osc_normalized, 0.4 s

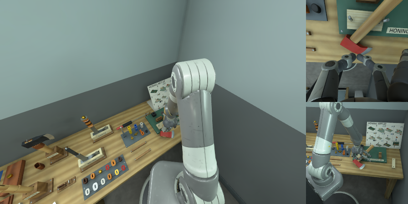R 459 77 116, 1 -3 -100, 63 -78 3, 0, tips 0 -15 176, 30 124 157, 0 8 178, -30 124 157. Base. Camera 19 165 917, 68 7 -73, 10 -99 0

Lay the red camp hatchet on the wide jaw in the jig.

[-0.012, 0.005, -0.049, 0.116, -0.131, 0.154, 0.25, 0.000, -0.162, 0.000, 0.000, 0.000, 0.000, 0.000, 0.178, -0.001, 0.000, 0.000, 0.000, 0.000, 0.000, 0.000]
